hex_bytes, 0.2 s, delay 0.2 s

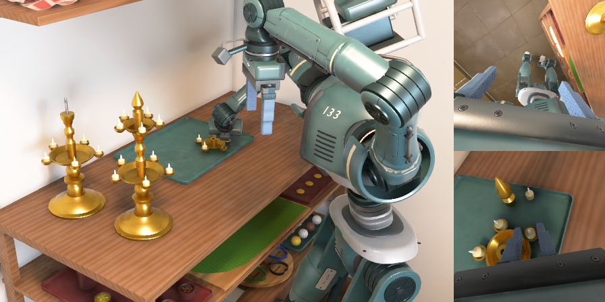R 17 881 1872, 6 71 70, 100 0 -9, 26. L 71 453 1062, 0 100 0, -20 0 98, 110. Base. Camera 921, 1 45 89, 100 -2 0

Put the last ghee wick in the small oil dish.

8E880D7608057CA7DDC38800800800800800800000800800800
